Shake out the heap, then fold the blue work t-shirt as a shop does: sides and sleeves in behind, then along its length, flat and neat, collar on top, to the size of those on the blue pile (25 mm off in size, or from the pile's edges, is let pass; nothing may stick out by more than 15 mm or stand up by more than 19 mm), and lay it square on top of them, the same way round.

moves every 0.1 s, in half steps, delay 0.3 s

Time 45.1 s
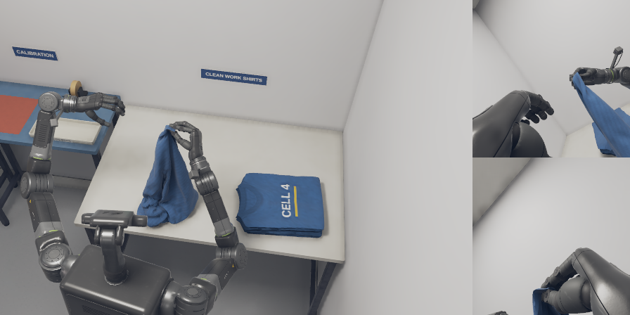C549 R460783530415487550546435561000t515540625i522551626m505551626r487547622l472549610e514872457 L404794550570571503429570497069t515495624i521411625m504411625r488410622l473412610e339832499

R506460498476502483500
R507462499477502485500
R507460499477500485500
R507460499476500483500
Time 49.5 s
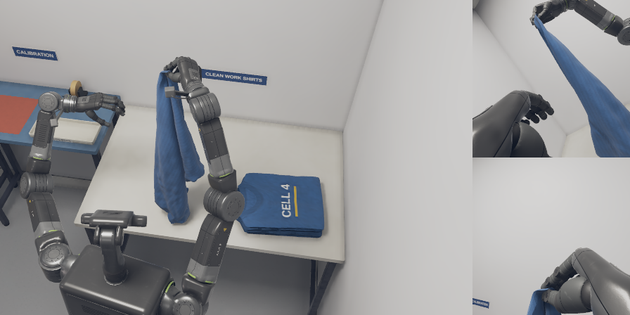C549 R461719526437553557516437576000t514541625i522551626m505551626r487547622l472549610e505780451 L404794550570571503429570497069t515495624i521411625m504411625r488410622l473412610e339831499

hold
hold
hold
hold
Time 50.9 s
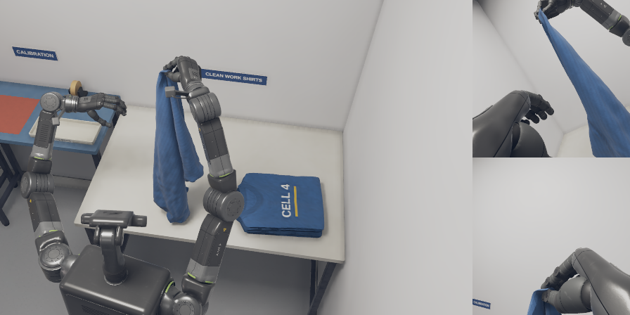C549 R461717525436552556515437576000t514541625i522551626m505551626r487547622l472549610e505780450 L406795550571571497429570490069t515496624i521411625m504411625r488410622l473412610e339831499

R497484487504496505500 L521512506472498500500
R497482487503496503500 L519512508470498498500t500499500r500501500
R494482487504496502500 L521512506469498500500
R497484487504496502500 L519512508469500500500i500501500m500501500l500498499
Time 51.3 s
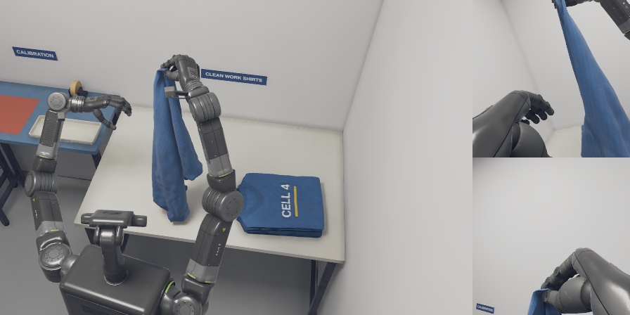C549 R459715524433549556515435575000t514541625i522551626m505551626r487547622l472549610e504779450 L410798552571569483430567476068t515495624i521412625m504412625r488411622l473412610e342832501

R497484487504496502500 L521512506472500500500
R497484487503496503500 L521512506472498500500t500499500r500501500
R496482485504496505500 L521512506472498500500l499496499
R496484485504496505500 L519512505470498498500l499497499e507502505
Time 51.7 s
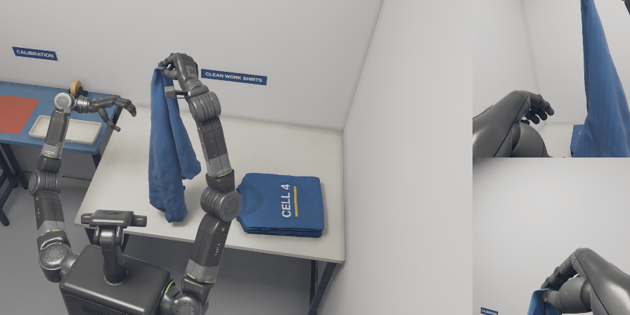C549 R458712522431547555514433573000t514541625i522551626m505551626r487547622l472549610e503778449 L413800553571564470430561462067t515494624i521412625m504412625r488412622l473413610e345833502

R497484487504496502500 L521514506470500498500
R497484490504496502500 L519514508469498500500t500499500i500501500m500501500r500501500
R494482487504496502500 L521512506469500500500
R496482485504496505500 L519514505470498501500t500498500i500501500l500501500
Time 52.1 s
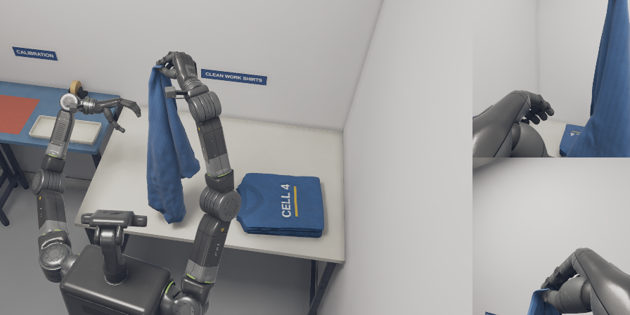C549 R457709520429544554513432572000t514541625i522551626m505551626r487547622l472549610e503777448 L416803554572557460430554452066t515494624i521413625m504413625r488412622l473411609e348833503

R497484487504496505500 L521514506472498500500t500499500
R498484488503496503500 L521514506472498500500i500501500m500501500
R497484487504496502500 L521514506470500498500
R497482487504496502500 L519516505469500500500r500501500
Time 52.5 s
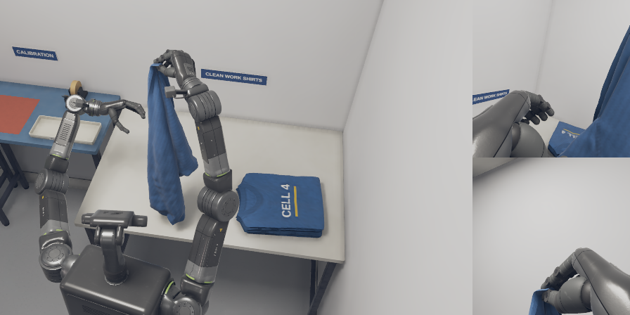C549 R456706519426542553512431571000t514541625i522551626m505552626r487547622l472549610e501776447 L420806556572547449431541441064t515492624i521414625m504413625r488413622l473412609e350834504

R494484487505496503500 L519514505470498498500
R494484487 L521514504470498498500t500499500i500501500m500501500
R496484488503496503500 L519514505472498500500
R497482487503496503500 L521514506470500501500t500498500r500501500l500501500
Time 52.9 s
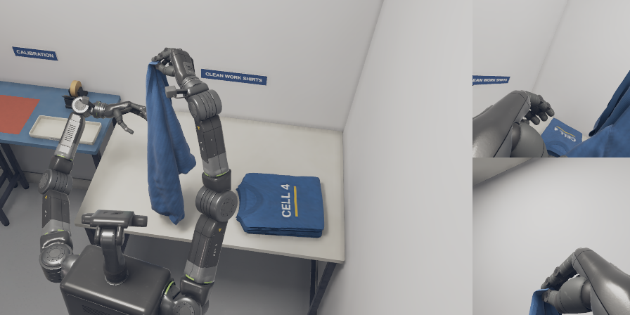C549 R455703517425540552511429570000t514541625i522551626m505552626r487547622l472549610e500774447 L424809558572535441431529433063t515492624i521414625m504414625r488414622l473412609e353836505

R497484487505496503500 L519514505470500501500t500499500
R497484487505496503500 L521514504469500500500m500501500
R497484487505496503500 L521516504470498498500
R496484488503496503500 L519514505473498499500
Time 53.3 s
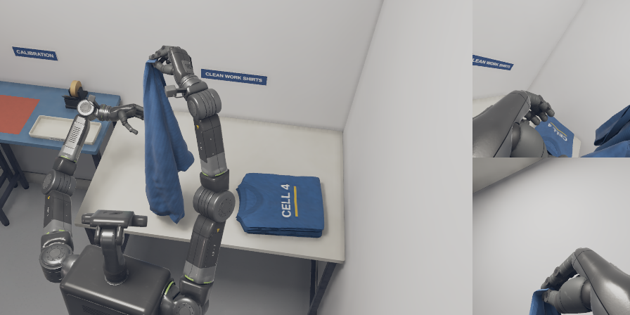C549 R453700515423537551511429569000t514541625i522551626m505552626r487547622l472549610e498773445 L427811559573523436432515428061t515491624i521415625m504415625r488414622l473413609e355838505

R497488490 L513508503482498499500
hold
R503498495 L502498496
hold
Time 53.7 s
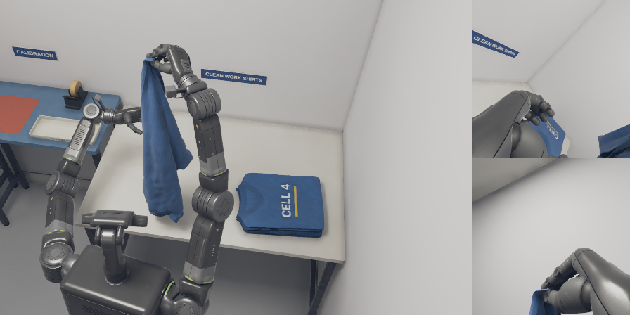C549 R452698514421535550511427567000t514541625i522551626m505552626r487547622l472549610e497772445 L431814560574511433433503426060t515491624i521415625m504416625r488415622l473413609e357841506

hold
hold
hold
hold
